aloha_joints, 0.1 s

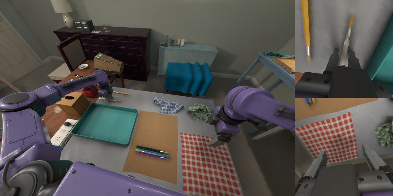R joints 131 66 65 133 -35 -107 8, 360 -210 172, 0 0 -100, 100 0 0, 94. L joints 99 63 66 83 -58 -90 -43, 542 418 16, 0 0 -100, -100 -4 0, 28. Torso joints 637. Base. Camera 126 18 591, 64 15 -75, 23 -97 0
[1.735, 1.102, 1.156, 1.454, -1.005, -1.565, -0.743, 0.30, 2.284, 1.145, 1.137, 2.324, -0.614, -1.875, 0.139, 1.00, 0.637, 0.000, 0.000, 0.000]

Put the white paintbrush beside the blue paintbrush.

[1.735, 1.102, 1.156, 1.453, -1.005, -1.565, -0.743, 0.27, 2.284, 1.145, 1.137, 2.324, -0.614, -1.875, 0.139, 1.00, 0.637, 0.000, 0.000, 0.000]
